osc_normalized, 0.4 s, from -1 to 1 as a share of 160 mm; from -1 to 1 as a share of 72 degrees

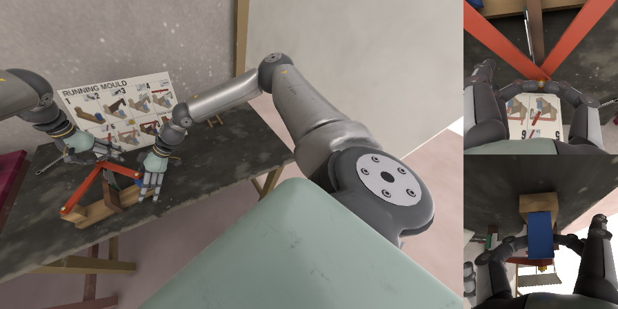R 539 33 68, 10 69 -71, -99 13 0, 31, tips 0 -25 129, 23 87 141, 0 23 130, -23 77 145. L 686 124 115, 1 0 -100, 30 95 0, 7, tips 0 14 129, 23 -79 144, 0 -11 130, -23 -82 144. Base. Camera 114 -48 586, 48 -39 -79, -63 -78 0

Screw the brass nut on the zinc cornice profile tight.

[0.000, 0.000, 0.000, 0.000, 0.000, 0.000, 0.75, 0.000, 0.000, 0.000, 0.000, 0.000, 0.000, 0.000, 0.000, 0.000, 0.000, 0.000, 0.000, 0.005, -0.001, -0.003, 0.001, 0.001, 0.213, 0.83, 0.000, 0.028, 0.013, 0.000, -0.011, -0.004, 0.000, -0.046, 0.016, 0.000, -0.001, -0.001, 0.000, 0.000, 0.000]
